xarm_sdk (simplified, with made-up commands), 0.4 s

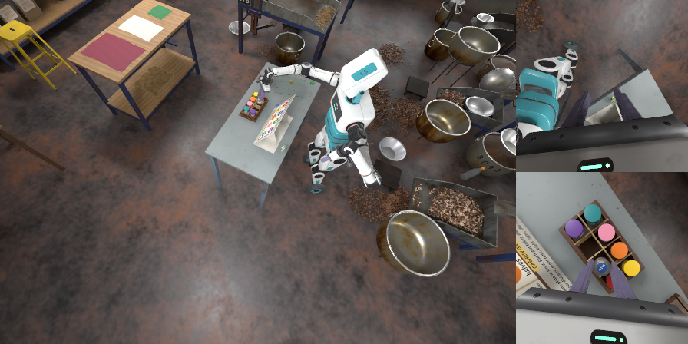R 651 -344 117, 21 6 -98, 28 -96 0, 41. L 263 376 356, 15 -26 -95, 87 50 0, 57. Base. Camera 820 1051 1615, -8 -42 -91, -100 4 7
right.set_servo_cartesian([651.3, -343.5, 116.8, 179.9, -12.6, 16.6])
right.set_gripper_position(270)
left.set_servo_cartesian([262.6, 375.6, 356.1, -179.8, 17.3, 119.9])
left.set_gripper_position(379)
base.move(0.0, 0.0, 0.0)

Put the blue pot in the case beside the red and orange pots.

right.set_servo_cartesian([652.8, -343.0, 79.5, 179.9, -12.6, 16.6])
right.set_gripper_position(234)
left.set_servo_cartesian([262.5, 375.6, 356.1, -179.9, 17.4, 119.9])
